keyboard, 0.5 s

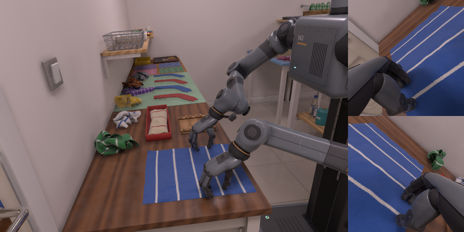R 81 509 810, 1 100 0, -100 1 -8, 32, tips 17 22 124, 26 71 125, 6 72 124, -15 72 121. L 97 507 564, 0 100 -1, 100 0 7, 33, tips 17 -22 124, 26 -72 125, 6 -72 124, -15 -71 121. Base. Camera 1325, -3 41 91, 100 8 0

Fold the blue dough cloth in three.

R> f3 thumb -1 -1 0 L> a1 f5 middle 0 0 1
